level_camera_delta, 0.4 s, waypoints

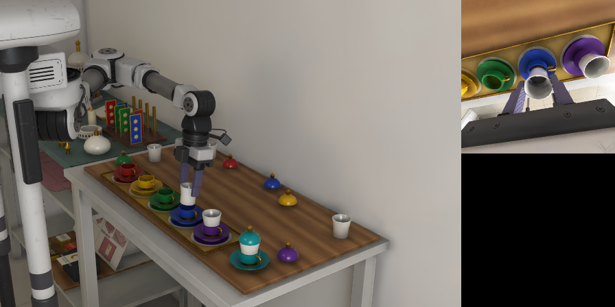R -100 693 1506, -12 99 -9, 59 0 -81, 46. Base. Camera 1555, 0 37 93, 100 -1 0

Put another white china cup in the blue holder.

R500506500500500500495 B501500500
